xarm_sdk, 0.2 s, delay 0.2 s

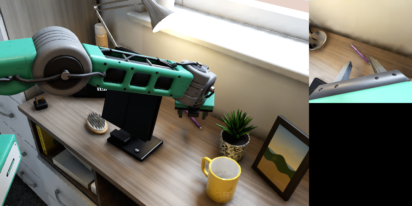R 652 406 60, 9 54 -84, 98 -17 0, 64. Camera 482 -399 693, 5 81 -59, 100 -6 0
arm.set_servo_cartesian([652.5, 406.4, 59.5, -179.7, -33.1, 79.8])
arm.set_gripper_position(492)

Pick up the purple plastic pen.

arm.set_servo_cartesian([655.7, 430.2, 22.8, -180.3, -33.1, 80.1])
